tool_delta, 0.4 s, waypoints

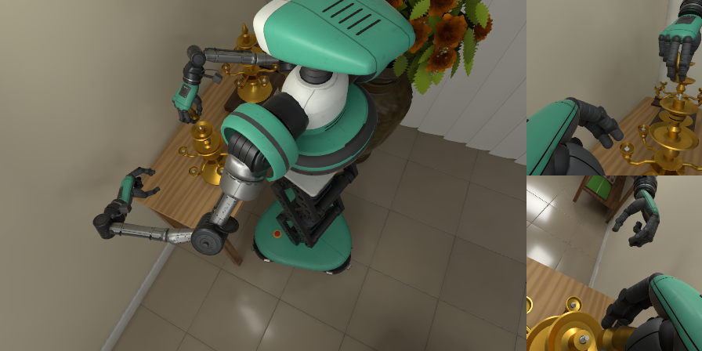R -329 919 701, 0 100 -1, -61 0 -80, 22, tips 14 24 124, 23 58 124, 5 63 126, -10 43 56, -22 42 51. L -468 967 476, 56 67 48, 35 34 -87, 43, tips 15 -17 124, 24 -76 126, 7 -75 126, -10 -40 66, -21 -39 60. Base. Camera 2022, -8 89 44, 100 9 0

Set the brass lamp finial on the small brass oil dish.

R509503507500495500485t499520495i500498499m500485493r500500500l501499500 L500500500500500500501t500500500i500500500r500500500l500500500 B500500500
